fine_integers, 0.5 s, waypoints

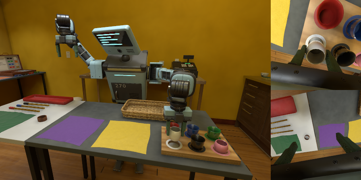R 375 -339 406, 0 0 -100, 0 100 0, 110. L 676 334 83, -1 0 -100, -5 100 0, 53. Base. Camera 1232 221 435, -95 -12 -27, -13 99 1
37476,-33896,40606,-1,31405,-5,11000,67577,33394,8294,790,-31319,-3,5275,0,0,0

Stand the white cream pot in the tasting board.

37427,-33918,40617,-1,31405,3,11000,67743,33543,7341,886,-31367,4,4416,1,-2,0
